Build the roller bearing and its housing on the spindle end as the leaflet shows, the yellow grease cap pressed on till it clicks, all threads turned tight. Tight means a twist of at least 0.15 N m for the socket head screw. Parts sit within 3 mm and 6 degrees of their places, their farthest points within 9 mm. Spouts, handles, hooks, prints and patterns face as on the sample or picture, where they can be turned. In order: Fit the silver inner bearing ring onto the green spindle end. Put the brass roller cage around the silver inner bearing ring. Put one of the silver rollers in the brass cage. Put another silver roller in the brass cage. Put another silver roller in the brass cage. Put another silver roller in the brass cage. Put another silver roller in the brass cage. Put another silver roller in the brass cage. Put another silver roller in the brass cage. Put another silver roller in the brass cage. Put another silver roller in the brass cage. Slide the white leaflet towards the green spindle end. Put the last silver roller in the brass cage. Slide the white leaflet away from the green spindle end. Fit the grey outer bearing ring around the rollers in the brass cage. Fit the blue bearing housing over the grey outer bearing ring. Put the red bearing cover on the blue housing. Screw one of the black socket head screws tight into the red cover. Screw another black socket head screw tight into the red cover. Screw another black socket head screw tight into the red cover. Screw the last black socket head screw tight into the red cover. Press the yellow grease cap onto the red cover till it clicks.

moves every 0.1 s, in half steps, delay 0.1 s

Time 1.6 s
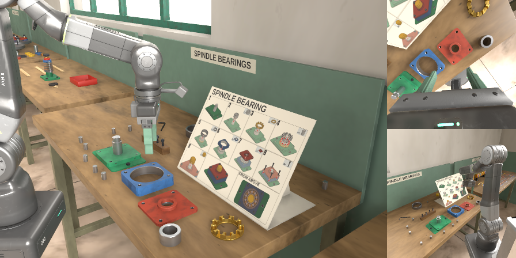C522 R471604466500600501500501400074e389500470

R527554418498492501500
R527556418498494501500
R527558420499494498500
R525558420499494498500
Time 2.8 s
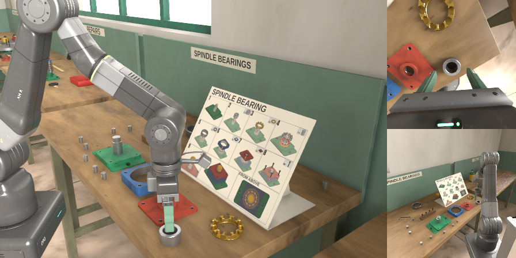C522 R483633429500600500509500400074e420512457

hold
hold
R496498501
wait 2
R499502502
R498520501
R499540498499500498500
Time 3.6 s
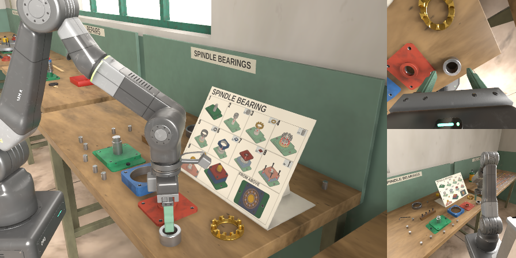C522 R483633429500600500509500400074e420512457

R499542498
R498534501
R499530502
R498526501
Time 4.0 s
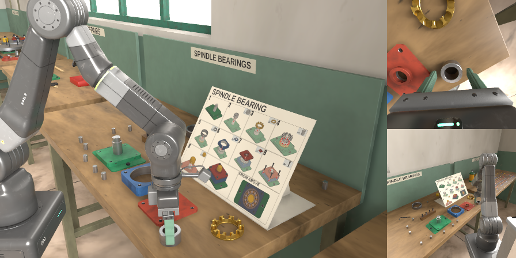C522 R483642429500600500509500400074e425516456

R498516501
hold
hold
R498498501500500500460
R498498501500500500460
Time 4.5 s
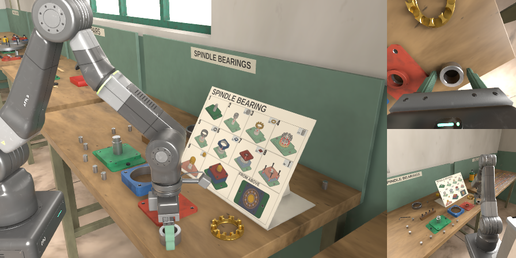C522 R483645429501600500509500400074e428517455

R498498501500500500460
R498498501500500500460
R498498501500500500460
R498498501500500500490
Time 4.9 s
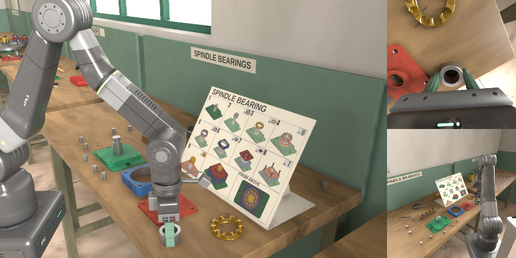C522 R483645429500600500509500400053e428517455

R499496502500500500490
R495484505500500500490
R492470515
R478464541
R468462569
R460464588500498500500
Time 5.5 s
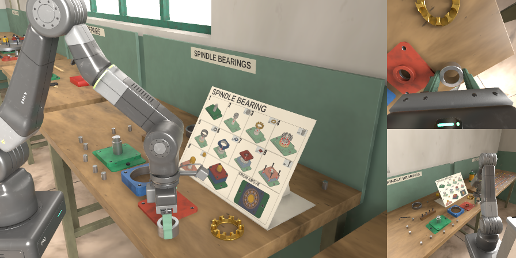C522 R481641433500600500509500400053e423514458

R456468594
R454472594500496500500
R454476594
R454478596502498499500
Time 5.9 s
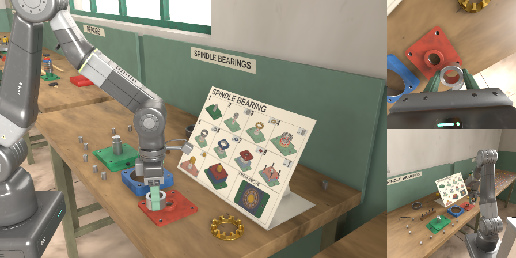C522 R472634453500600499511499401053e411507468

R454480596502496499500
R454480596
R456480595501498502500
R456480595502496501500
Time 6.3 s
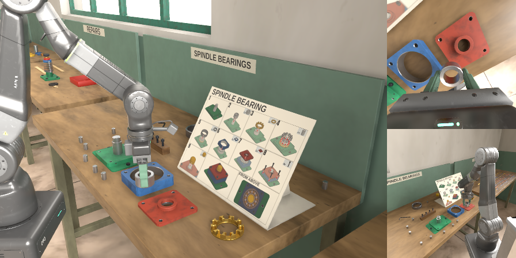C522 R462630475501600500513499401053e399503475

R454480596502496499500
R454480594
R454480596500498500500
R456480595501496502500
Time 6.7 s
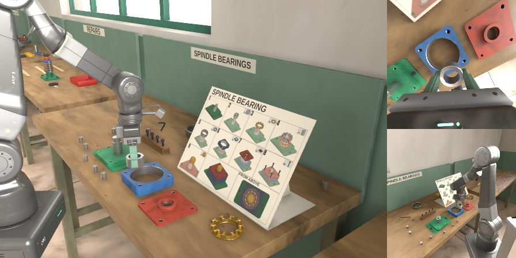C522 R454626493501600500515499401053e389501479

R456480595502496501500
R456480595
R456482595502498499500
R456484595500496500500
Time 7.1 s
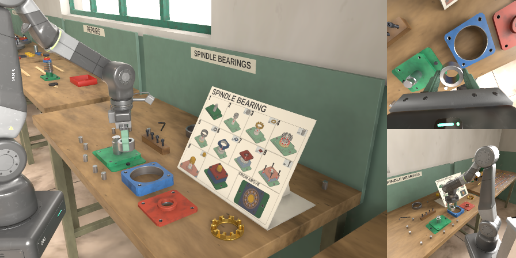C522 R442622517501600500517500401053e384501482

R456488595
R459492591502498501500
R465498581502498501500
R475504557
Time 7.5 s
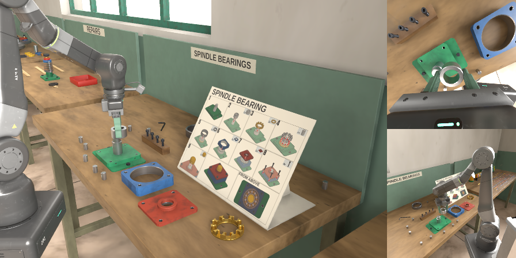C522 R433620537501600500519500402053e381501488

R485508535
R492504517
hold
R499498498
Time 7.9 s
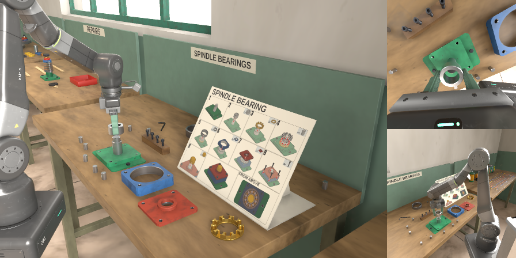C522 R429621546500600500519500402053e382503494

hold
hold
hold
R501496496
R503498495
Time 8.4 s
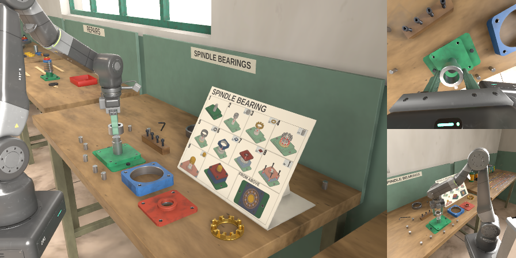C522 R429621547500600500519500402053e382503494

hold
hold
hold
R497508497
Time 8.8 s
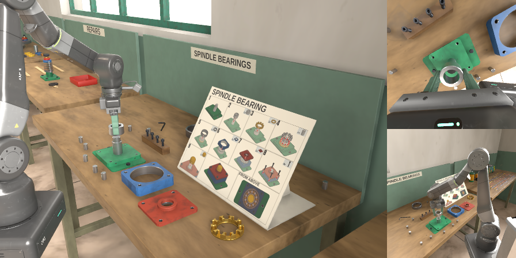C522 R429622546500600500519500402053e382503494

R495520497
R495528497
R499530498
R499526498
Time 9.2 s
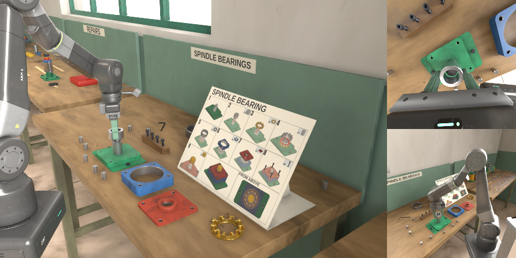C522 R428627546500600500519500402053e383504496

R499524498
R499530496
R499540498
R499534498
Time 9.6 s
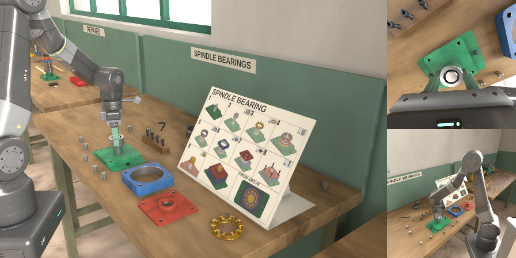C522 R428633546500600500519500402053e386505501

R499536498
R499540498
R499542498
R499544498
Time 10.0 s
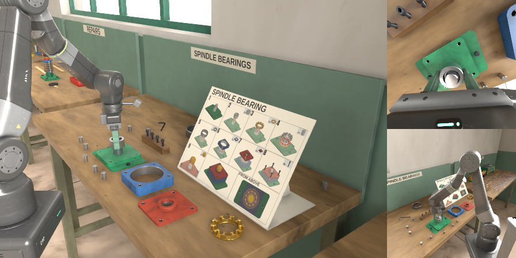C522 R429636546501600501519501402053e387506503

R499544498
R499542498
R499542498
hold
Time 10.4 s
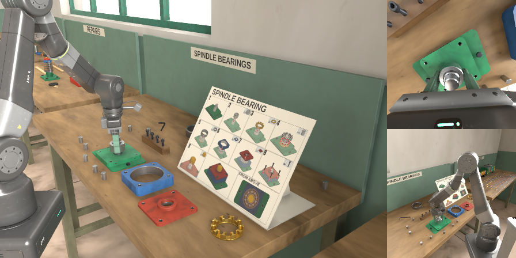C522 R429640546501600501519501402053e388508506

hold
R499516498
R499508498498500501515
R499506498
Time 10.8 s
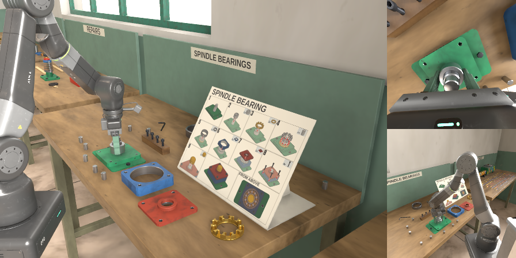C522 R429641546501600501519501402053e389508507

hold
hold
hold
hold
hold
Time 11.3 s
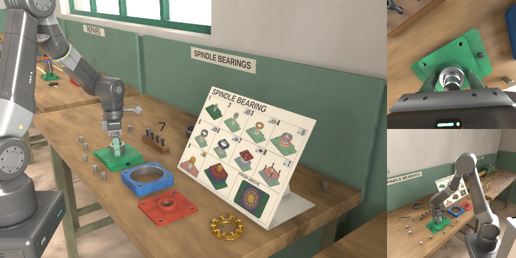C522 R429642546501600500519500402068e389509507

R499482498
R499466498
R499462496
R499466498
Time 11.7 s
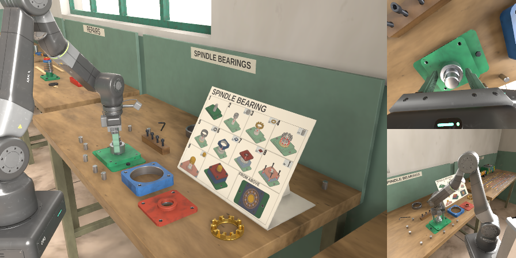C522 R428637546501600500519500402068e388507505

R501478498
R502490499
hold
R499500498
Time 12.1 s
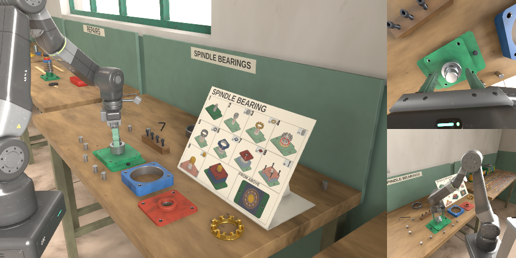C522 R429633546501600500519500402068e386506501

R499500496500500500471
hold
R499500498
hold
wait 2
